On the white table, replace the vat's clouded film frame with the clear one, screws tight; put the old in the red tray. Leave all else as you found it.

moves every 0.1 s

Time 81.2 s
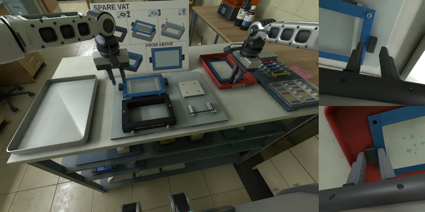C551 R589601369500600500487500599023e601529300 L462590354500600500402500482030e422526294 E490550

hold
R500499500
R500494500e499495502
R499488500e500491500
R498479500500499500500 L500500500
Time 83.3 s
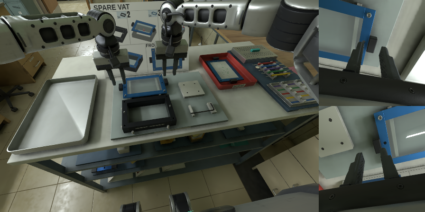C551 R512587362501600500401501486030e564522315 L462590354500600500402500482030e422526294 E490550

R494512500
R500507501
hold
R500500500
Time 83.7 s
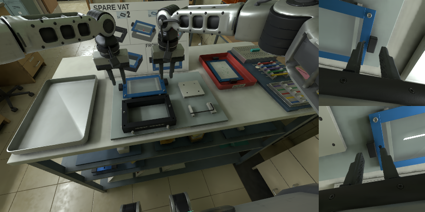C551 R510590363500600500401500483030e563524315 L462590354500600500402500482030e422526294 E490550

hold
R500501500 L500501500
R500505500 L500506500
R500511499 L500511501500501500500
R500513499 L500513501
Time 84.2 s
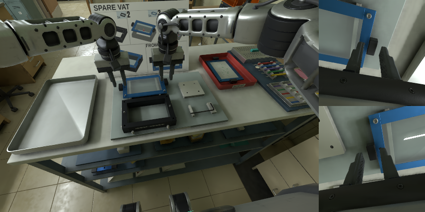C551 R510593362500600499401500484030e563526315 L462594354500600500401500483030e422527295 E490550

R500512499 L499512501
R500507500 L499507500
hold
hold
hold
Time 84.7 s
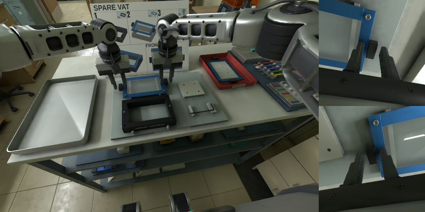C551 R510596362500600500401500484030e563527315 L461596354500600500401500483030e422529295 E490550

R500500500500500500470 L500500500500500500470
hold
hold
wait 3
R500496500 L500496500
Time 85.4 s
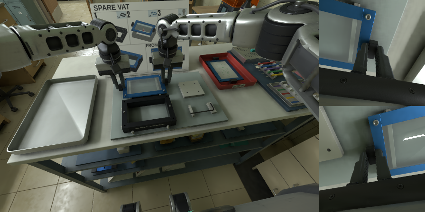C551 R510596362500600500401500484015e563527315 L461596354500600500401500483015e422529295 E490550

R500491500 L500491500
R500484500 L500484500
R501479498 L500479499
R502480492 L501479493
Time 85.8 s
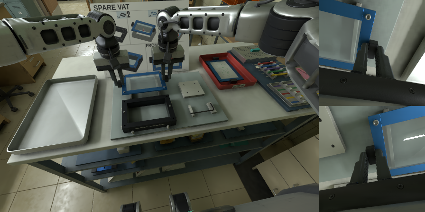C551 R510590362500600500401500484015e563524315 L462590354500600501401500483015e421526294 E490550

R503484483e513485497 L503484484
R505491472 L505491472e482489492
R507497462 L506497462e478488489
R508500457 L507500457499500500500
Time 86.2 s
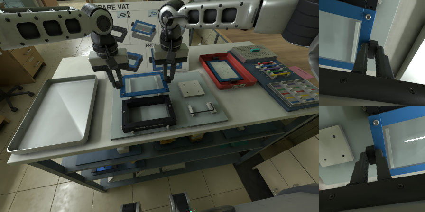C551 R511585353500600500401500484015e572519313 L463586345500600501401500483015e414521291 E490550

R508500457 L508500456
R508500458 L507501457
R507501460 L507502459
R506504467 L505504467
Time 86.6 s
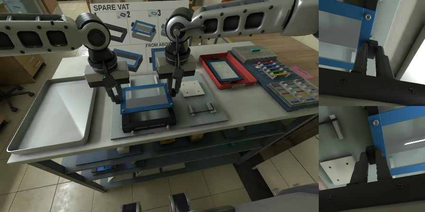C551 R515586333500600500401500484015e582517309 L466586325500600501401500483015e406519286 E490550

R504506476 L504506476
R503506486 L502506485
R502504493 L501505492
R501502497
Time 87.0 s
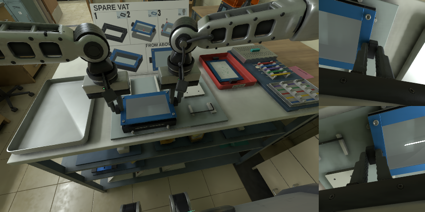C551 R516588325500600500401500484015e584517308 L467588317500600500401500483015e404520285 E490550

L500501499
hold
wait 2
R500501500 L500501500
R500502500 L500502499
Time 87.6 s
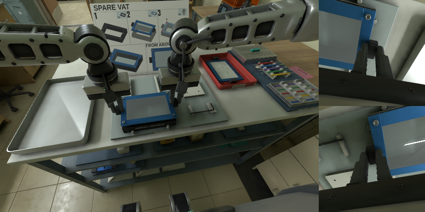C551 R516588325500600499401500484015e584517308 L467588317500600500401500483015e404520285 E490550

R500503499 L500503499
R500504499 L500504499e502499501
R500505500 L500505500e502498501
R500505500 L500505500
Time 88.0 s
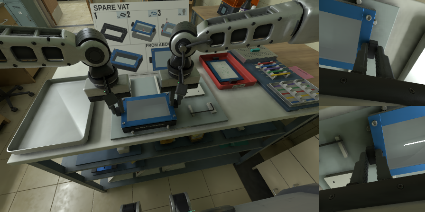C551 R516590325500600499401500484015e584518309 L467590317500600500401500483015e404520285 E490550

R500504500 L500505500
R500502500 L500502500
hold
hold
R500500500500500499510 L500500500500500500510
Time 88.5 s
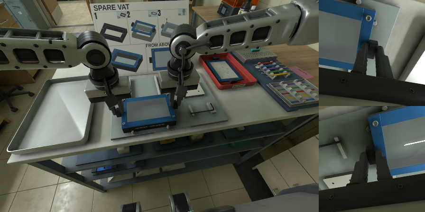C551 R516591325500600500401500484015e584519309 L467591317500600500401500483015e404521285 E490550

R500500500500500499509 L500500500500500500509
hold
hold
R500499500
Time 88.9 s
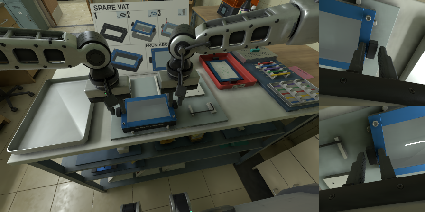C551 R516591325501600500401500484024e584519309 L467591317500600500401500483024e404521285 E490550

R500496500 L500496500
R500492500500500500494 L500492499500498500494
R499490502500495500500 L501490498500490500500
R498491505500488500500 L503491495500479500500
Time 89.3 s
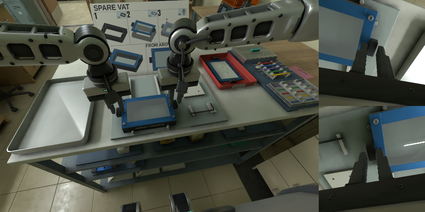C551 R516588326500600500402500479018e584518309 L468588316500600500404500473018e404519285 E490550

R495495510500477500500e494497502 L505495491499463500500
R492498514500469501500e491498503 L507498487499450500500
R490500518500465500500 L509500483500444500500
R489501520500466500500 L511500480500445500500e504493501
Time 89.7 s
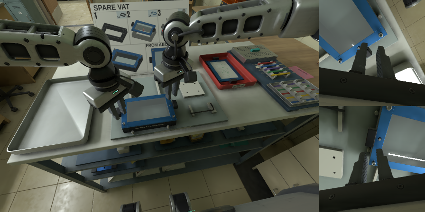C551 R513587331500600500418500443018e580517310 L470587311500600500438500422018e405517285 E490550

R490502518500470500500 L510501482500451500500e506493502
R492502515501476500500 L508502486500461500500e505495502
R496501509501486500500 L505502492500477500500
hold
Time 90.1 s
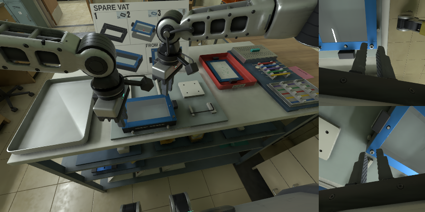C551 R509588338500600500443500418018e575519312 L474588305500600500491500400018e407515286 E490550

R500500500500500500500
hold
R500501500500500500500
R500504500500497500500 L499503500500498500500
R500506500500495500500 L499507500499496500500
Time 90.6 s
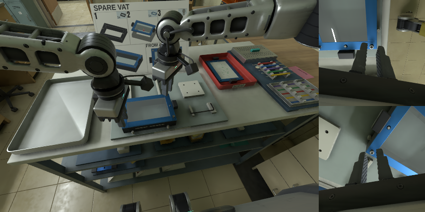C551 R509588337500600500444500417018e575519312 L474588305500600500492500400018e407515286 E490550

R500507500500494500500 L499508500499495500500
R500507500500494500500 L500507500500495499500
R500505500 L500504500
R500502500500503500482 L500502500500503500482
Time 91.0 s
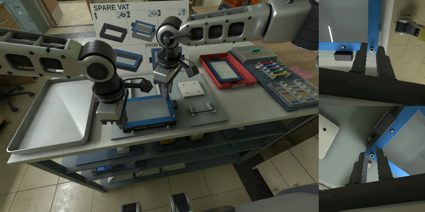C551 R509591337500600500450500413018e575521312 L474591305501600500498500400018e406517286 E490550

R500500500500525500500 L500500500500525500500
R500500499500548500500 L500500500500547500500
R500500500500558500500 L500500500500558500500e499501500
R500500500500560500500 L500500500500560500500
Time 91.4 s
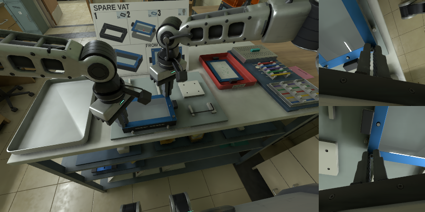C551 R509591337500600500411500455007e575520312 L474591305500600499444499417007e406518286 E490550

R500500500500560500500e500494499 L500500500500561500500
R500500499500560500500 L500500500500561500500
R500500499500561500500 L500500499500560500500e499502500
R500500499500561500500 L500500499500560500500
